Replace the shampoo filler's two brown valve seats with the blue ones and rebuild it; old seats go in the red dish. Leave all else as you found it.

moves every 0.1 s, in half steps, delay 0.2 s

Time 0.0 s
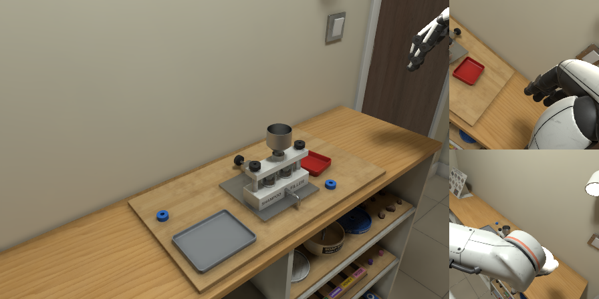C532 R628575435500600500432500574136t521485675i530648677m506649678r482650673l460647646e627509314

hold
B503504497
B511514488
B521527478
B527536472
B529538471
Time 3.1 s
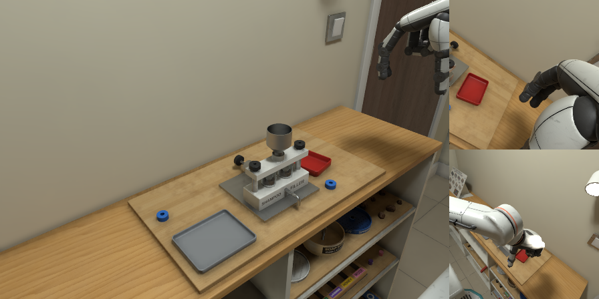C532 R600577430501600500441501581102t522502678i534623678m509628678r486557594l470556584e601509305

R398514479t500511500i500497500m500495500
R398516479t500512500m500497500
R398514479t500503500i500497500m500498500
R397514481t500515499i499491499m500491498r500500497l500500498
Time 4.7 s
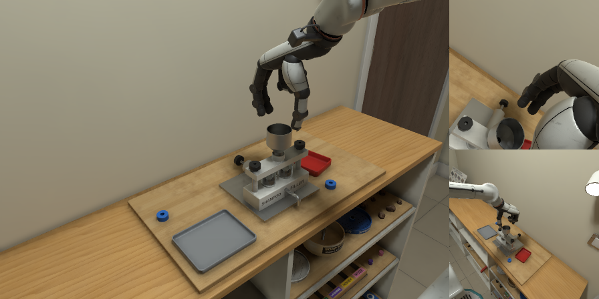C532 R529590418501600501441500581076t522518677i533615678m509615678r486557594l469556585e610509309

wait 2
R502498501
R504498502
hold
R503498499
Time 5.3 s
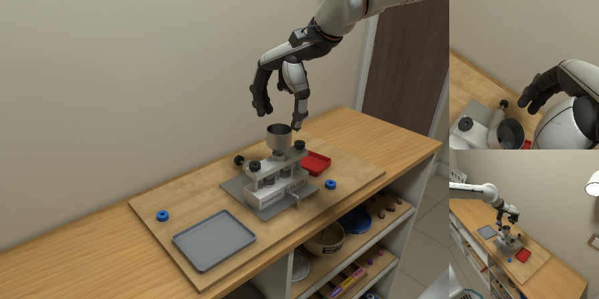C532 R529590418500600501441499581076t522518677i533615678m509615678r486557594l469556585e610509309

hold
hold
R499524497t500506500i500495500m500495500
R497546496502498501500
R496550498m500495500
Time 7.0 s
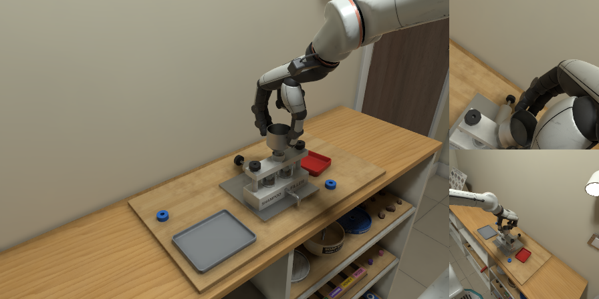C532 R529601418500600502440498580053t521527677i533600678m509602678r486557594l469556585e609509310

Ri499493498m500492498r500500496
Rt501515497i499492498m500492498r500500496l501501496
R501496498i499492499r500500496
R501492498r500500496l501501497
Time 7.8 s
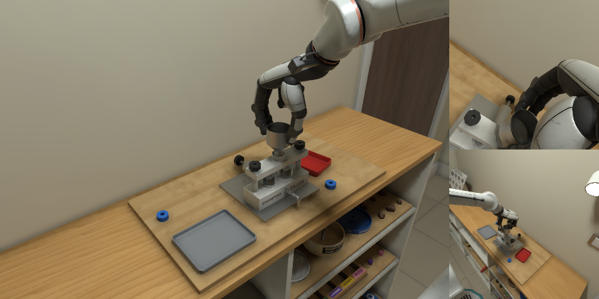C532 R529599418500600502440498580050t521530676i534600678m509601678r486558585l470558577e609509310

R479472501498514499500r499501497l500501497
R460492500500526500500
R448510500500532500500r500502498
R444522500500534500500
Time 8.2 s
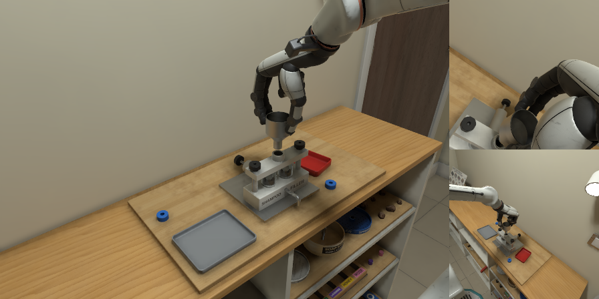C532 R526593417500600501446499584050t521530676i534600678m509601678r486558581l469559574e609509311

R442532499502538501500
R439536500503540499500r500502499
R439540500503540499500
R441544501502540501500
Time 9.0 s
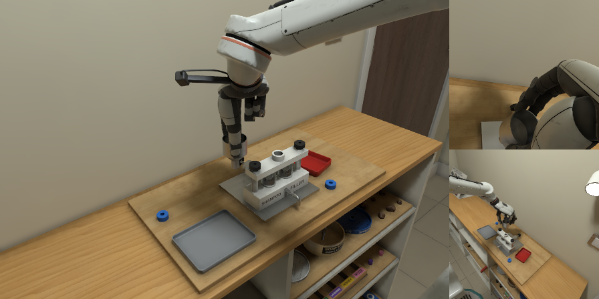C532 R500609418501600501503499600050t521530676i534600678m509601678r486561579l469559573e583512331

R464552500500536500500
R478544500500528500500
R489532499500520500500
R497520501500512500500
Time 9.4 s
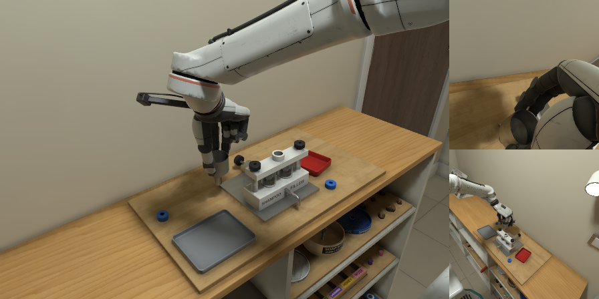C532 R490622418502600502534498594050t521530676i534600678m509601678r486561579l469559573e567519338

R502518501499506502500
R503518499
R503516499
R502512501
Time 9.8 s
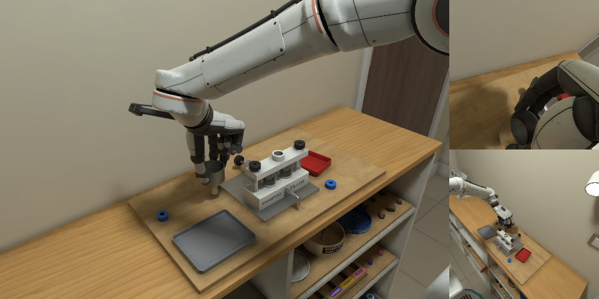C532 R489626418502600501540498592050t521530676i534600678m509601678r486561579l469559573e563521339

hold
R503500499
hold
hold
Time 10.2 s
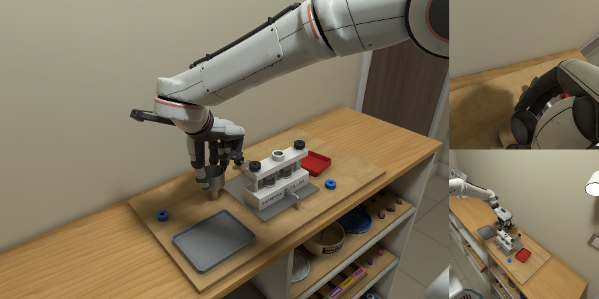C532 R489628418501600501539498592049t521530676i533600678m509601678r486561579l469559573e563522340

Rt501513498i499493499m500493498
R504500500500502500500t501506499i500497499m500497499
Rt500499500i500501500m500501500
R503500499500500500500
R503498499500498500500t500499500i500502500m500502500
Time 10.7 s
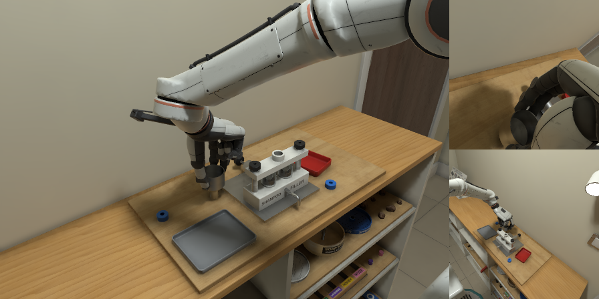C532 R489628418501600501540498592051t521528676i534600678m509602678r486561579l469559573e563522340

R503496499t500498500i500502500m500502500
R503492499t500496500i500504500m500504500
R503486499t500491500i500511500m500509500r500497504l501497504
R503476499t500494500r500496506l501496505
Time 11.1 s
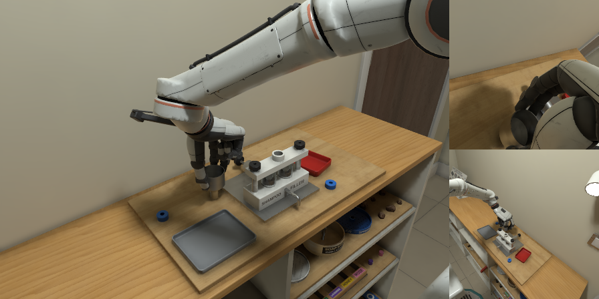C532 R489628418502600501539498592059t521525676i534604678m509606678r486561580l469559573e563522340

R503468499r500499507l500499506
R503460499m500502500r500499504l500499504
R504460500r500500503
R504474500r500500503l501500502
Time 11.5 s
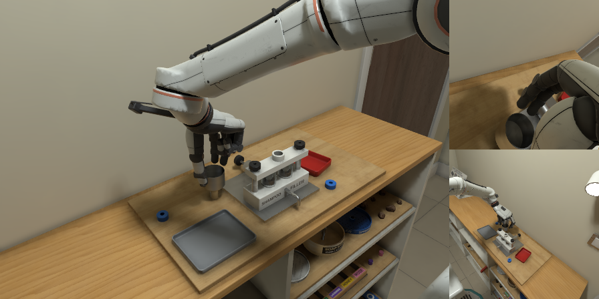C532 R489621418501600502539498592072t521520676i534613678m509613678r486558587l469556579e565520339

Rr500500503l501500502
Rr500500503l501500502
Rr500500503l500500503
R503496499500502500500t501503500i500497500m500497500r500499504l500500503
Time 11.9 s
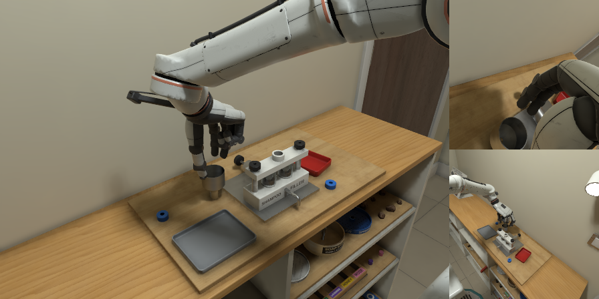C532 R489619418502600501539498592072t521520676i534613678m509613678r486558590l470556582e566520338

R509488500500510500500t501509500i500492500m500492500
R517480502500520500500t500512500i500488500m500488500
R535474507500534500500t500500501i500499500m500499500
R553470511500548500500t500503500i500499500m500499500r500500499l501500499
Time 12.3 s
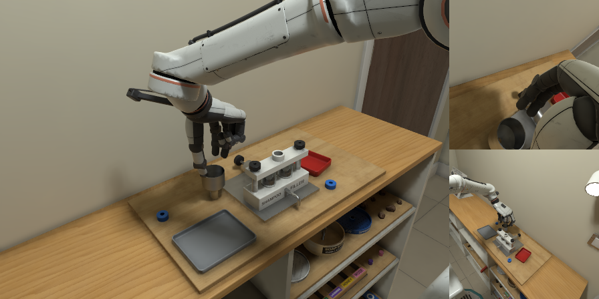C532 R492616418502600501549498587053t521529676i534603678m509603678r486557594l469556585e565520339

R571470514500562500500t500499500i500498500m500498500r499500500l501500500
R584470516500570500500t500505500
R589474519500576500500t500505500i500495500m500495500
R591478520500576500500t500502500i500499500m500499500
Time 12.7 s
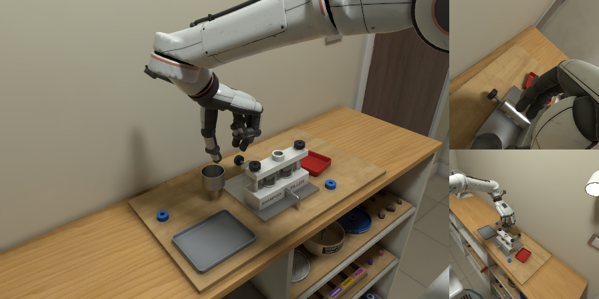C532 R505610421501600501580499560052t521529677i534602678m509602678r486557594l470556584e565521342

R594480519499578497500t500507498i500496499m500496499r500501497l500500498
R594480519499578497500t500501500i500499500m500499500r501500500l501500500
R592486518498576499500t500506499i500497500m500497499r500500498l500500499
R592492518498574499500t500498501i500501501m500501501r500500501l500500501
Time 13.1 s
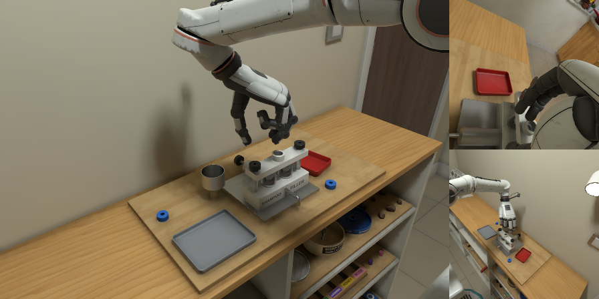C532 R527605426501600501600499498043t521535676i534599678m509599677r486557593l470556584e567523350

R579496516498562499500r500500501l500500501
R566502512498550499500
R544508507499536497500
R525510504499522497500
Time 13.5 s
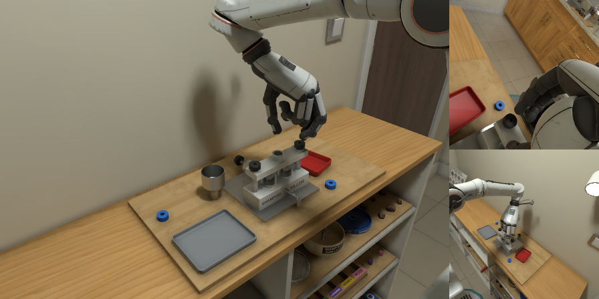C532 R543605429500600501590500455044t521534677i534599678m509600678r486557594l470555585e572524357

R511506501498510499500
hold
hold
hold
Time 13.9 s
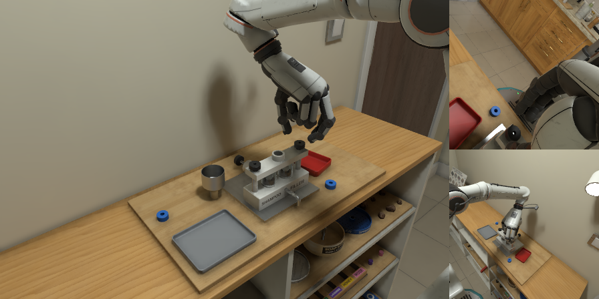C532 R544606429501600500586499449045t521534677i534599678m509600678r486557594l470555585e573525359

hold
R501514494500502500500t500503500i500496500m500497500
R502526492502502501500t500505500i500494500m500494500
R501528494t500505500i500494500
R502520496t500505500i500494500m500494500
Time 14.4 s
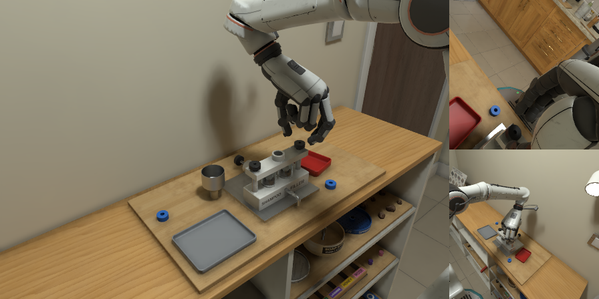C532 R544610429501600500586499448039t522536677i534596678m509597678r486557594l470555585e573525359

R503512499t500504500i500494500m500494500
R503504499t500504500i500494500m500494500
Rt500504500i500494500m500494500
Rt500504500i500494500m500494500
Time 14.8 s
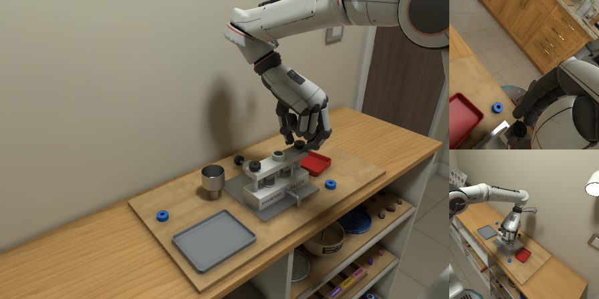C532 R544613428501600501586500449025t522542677i534588678m509588678r486557594l470555585e573525360

Rt500505500i500494500m500494500
Rt500501499i500498499m500499499
Rt500508498i499496498m500497498r500500498l500500499
Rt501515495i498493497m499493496r500500496l501500496
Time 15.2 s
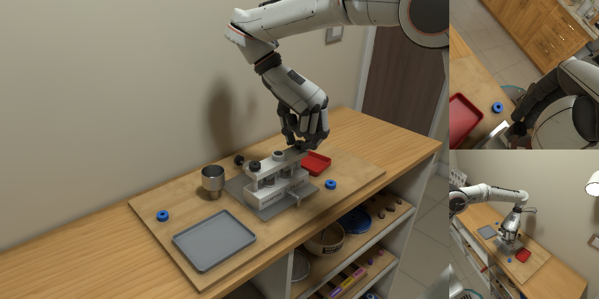C532 R544613428501600501586500449020t522543677i534584678m509585678r486557594l470555585e573525359

Rt501520494i498491497m499491496r500500496
Ri498491497r500500496l501501496
Rr500500496l501501496
Ri498491497r500500496
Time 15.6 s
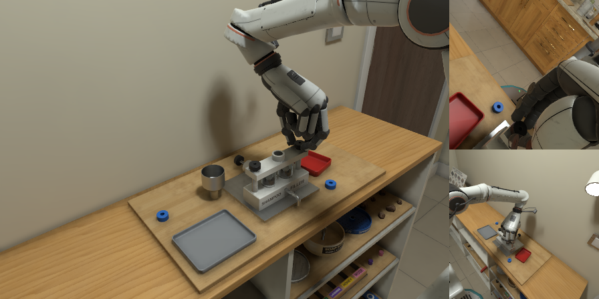C532 R544613428501600501586500449017t521546676i534583678m508584678r486557589l470556580e573525360

Rr500501496l500501497
R501498498500494500500r500501496l500501497
R501498498500482500500
R504498497500448500500r499501496l500501497
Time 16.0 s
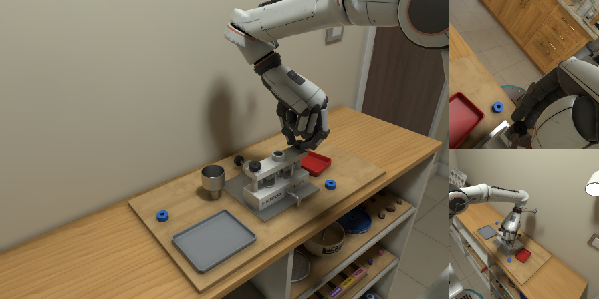C532 R544613428501600500587500450017t522546676i533583678m508584678r486558584l470557576e573525359

R504498497500412500500
R504498497500394500500
R504498497500394500500r500502498l500501499
R503498499502394501500
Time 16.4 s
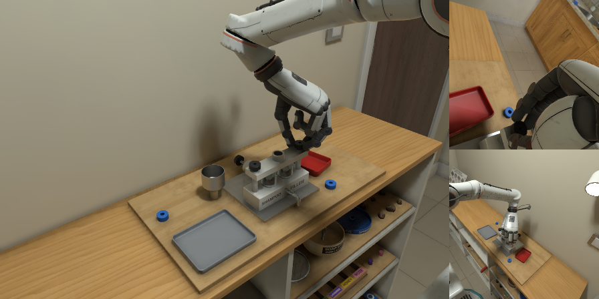C532 R544613428500600500600500506017t522545676i533583678m508583677r486558581l469558573e577518347

R504498497502394501500
R504498497502398501500r499502499
R504498497502404501500
R504498497502410501500
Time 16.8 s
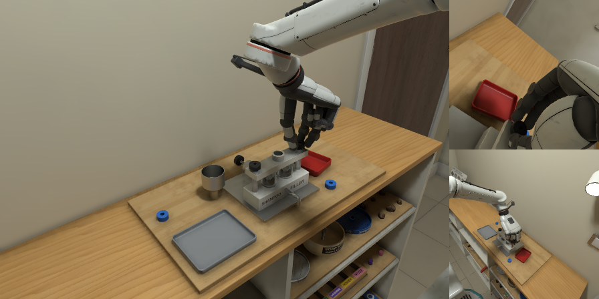C532 R544613428500600499566500576017t522545676i533583678m508583677r486560579l469559573e592510330

R504498497502418501500
R504500497502424501500
R504500497501442503500
R505498498501458503500
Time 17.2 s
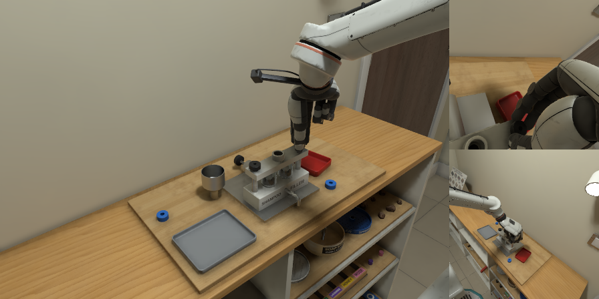C532 R544613428501600500502500600016t522546676i533584678m508584677r485561579l469559573e603509319

R504500497501464503500t499517495i499490497
R503500499501464503500
R503500499499464502500
R503500499500464500500
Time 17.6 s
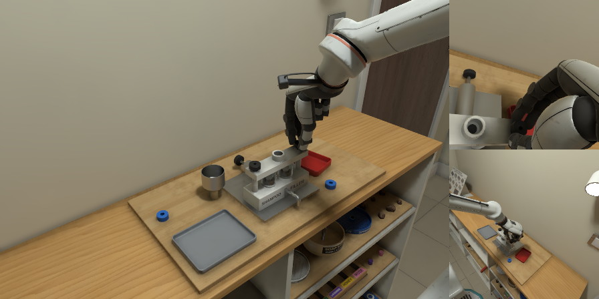C532 R544613428500600500476500597016t522546676i534583678m508584677r485561579l469559573e605509315

R503500499500466500500
R503500499499466502500
R503500499499466502500
R503500499499466502500
